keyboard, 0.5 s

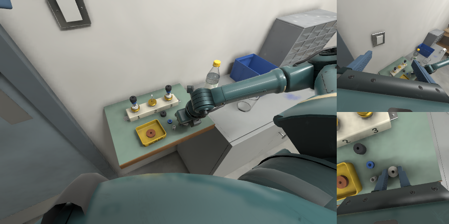R 72 497 378, -14 93 34, 93 0 37, 28. L -266 36 242, 29 33 90, 94 10 -34, 110. Base. Head -27 49. Camera 512, 0 75 66, 100 0 0

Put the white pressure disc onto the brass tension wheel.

R> a48 r50 w29 q3 x7
